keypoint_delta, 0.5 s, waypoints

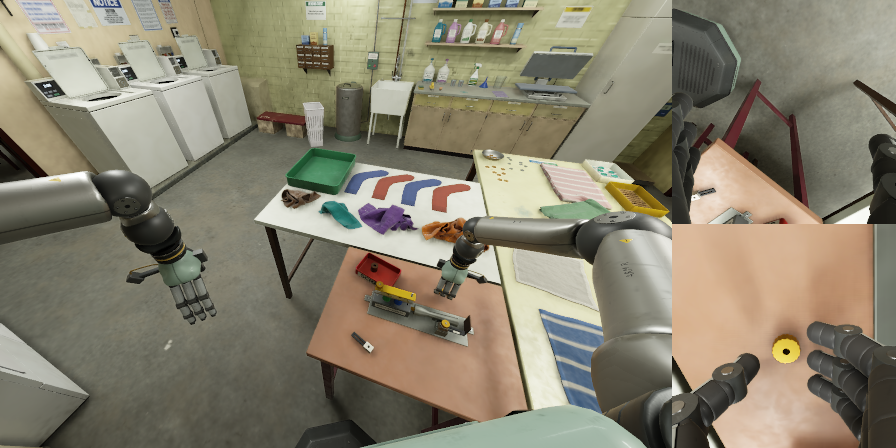R 410 756 454, 0 100 0, -46 0 -89, 36, tips 0 -28 145, 23 26 147, 0 25 146, -23 25 146. L -351 523 307, 0 100 1, -41 -1 91, 126, tips 0 76 145, 23 -74 147, 0 -74 147, -23 -74 147. Base. Camera 1656, 0 69 73, 100 0 0

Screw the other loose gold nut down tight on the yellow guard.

R498521499498500496502500504t500500500i500500500m500500500r500500500 L500500500 B500500500
